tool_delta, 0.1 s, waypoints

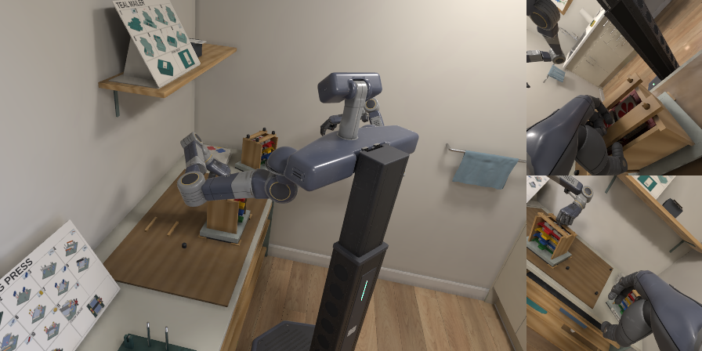R 376 668 1646, -26 97 2, -96 -26 10, 36, tips 15 21 124, 24 72 125, 7 72 125, -10 40 66, -21 39 60. L -99 830 1365, 8 99 14, -98 6 16, 19, tips 16 -23 107, 17 -71 107, 6 -43 74, -10 -41 65, -21 -39 59. Base. Camera 1024, 5 48 88, 100 -9 0

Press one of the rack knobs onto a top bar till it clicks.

R499500500500500500507t500492502i498510502m499492496r500500500l500500500 Lt500500500i500499501m500500500r500500501l500500500 B500500500
